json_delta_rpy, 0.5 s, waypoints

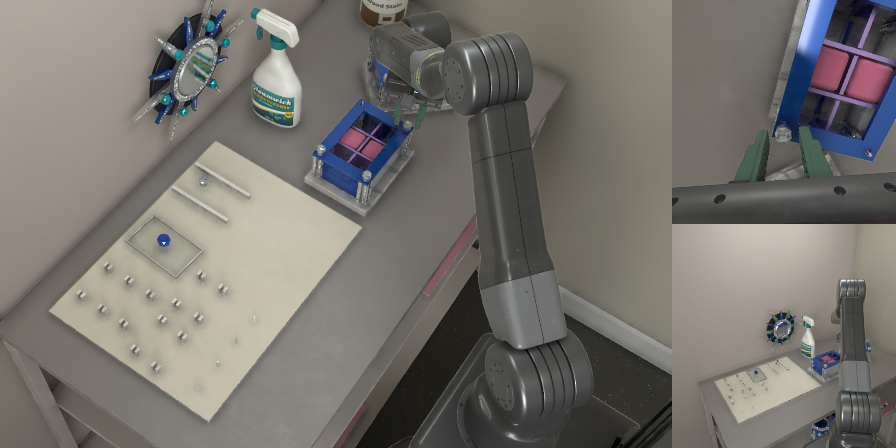R 518 -424 120, -1 1 -100, 93 37 0, 30. Base. Camera 78 642 1445, 26 -49 -83, -82 -57 8

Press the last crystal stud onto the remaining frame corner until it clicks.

{"arm": {"position": {"x": 54.7, "y": 60.7, "z": 33.3}}, "base": {"forward": 0.4, "left": 0.1, "turn_left": 0.0}}
